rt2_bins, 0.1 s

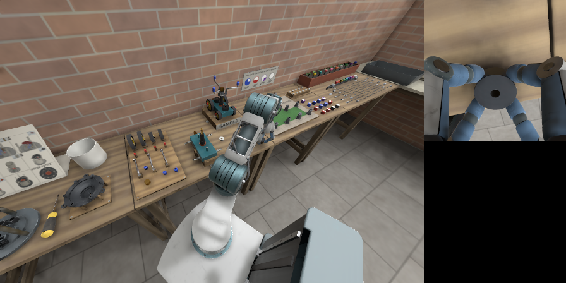R 112 -626 887, 0 0 -100, -100 -8 0, 46, tips 0 -33 156, 33 0 156, 0 33 156, -32 0 156. Base. Head -54 46. Camera -13 97 1558, 40 -56 -72, -81 -59 0

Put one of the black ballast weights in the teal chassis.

0 139 135 139 128 128 128 205 128 128 128 128 128 128 128 128 128 128 128 128 128 128 128 128 128
